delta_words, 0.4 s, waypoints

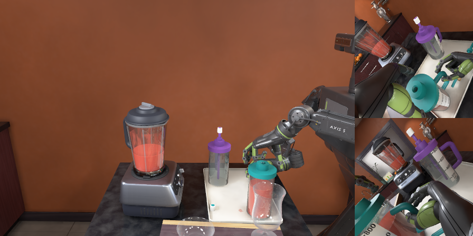R 296 575 1001, -52 17 -83, -85 -1 53, 20, tips 15 29 124, 24 64 125, 6 65 126, -10 40 66, -21 39 59. L 294 475 914, 0 100 0, 85 0 -52, 96, tips 15 12 123, 23 -106 124, 6 -106 125, -10 -40 66, -21 -39 59. Base. Camera 1604, 0 31 95, 100 1 0

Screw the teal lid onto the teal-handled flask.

R left 1 down 1 open 1t500500500i500500500m500501500r500500500l499500500 L left 1 down 1 away 1 ccw 42t500501500i500500500m500500500r500500500l499500500 B500500500
